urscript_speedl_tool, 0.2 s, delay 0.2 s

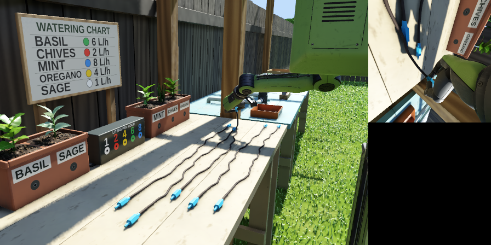R 250 302 1333, 43 47 77, -88 39 26, 2, tips 18 35 106, 18 58 107, 7 45 62, -10 44 55. Base. Camera 370, 0 26 96, 100 0 0

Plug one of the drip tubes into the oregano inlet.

speedl(in_tool([-0.043, 0.068, -0.066, -0.01, -0.29, -0.61]), a=5)
rq_move(255)
set_thumb([0.000, 0.030, -0.020])
set_index([0.005, -0.020, -0.016])
set_middle([0.000, 0.000, 0.000])
set_ring([0.000, 0.000, 0.006])
set_base([0.000, 0.000, 0.00])
